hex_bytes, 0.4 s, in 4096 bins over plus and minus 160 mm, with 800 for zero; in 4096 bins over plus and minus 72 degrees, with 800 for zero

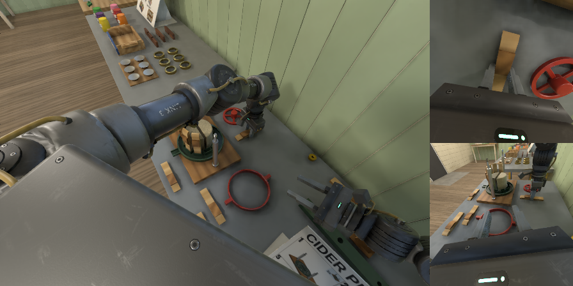R 236 502 195, -69 29 66, 65 -15 74, 46. L 160 670 527, 0 100 0, -50 0 87, 27. Base. Camera 683, 0 82 57, 100 0 0

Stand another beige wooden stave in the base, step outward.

80E9AC8A66B47E7A51B757EB72959D8E87E26B2FFF800800800
